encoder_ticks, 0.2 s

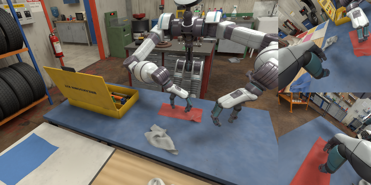R joints 85 20 -63 86 84 -71 -38, 714 115 43, -2 2 -100, -4 100 2, 60, tips 21 18 153, 30 98 155, 6 98 155. L joints 110 48 -84 62 114 -65 -52, 892 356 155, 0 -1 -100, -50 86 -1, 40, tips 21 -28 153, 30 -88 155, 6 -88 154. Torso joints 455. Base. Camera 1564 294 668, -76 -41 -51, -44 89 -7
3017,2279,1334,3028,2999,1236,1619,60,21,18,153,30,98,155,6,98,155,3300,2590,1097,2755,3347,1307,1458,40,21,-28,153,30,-88,155,6,-88,154,455,0,0,2048

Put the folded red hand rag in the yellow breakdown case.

3004,2281,1330,3024,2992,1250,1602,60,21,17,153,30,98,155,6,98,155,3299,2590,1097,2755,3347,1308,1458,40,21,-29,153,30,-88,155,6,-88,154,456,0,0,2048
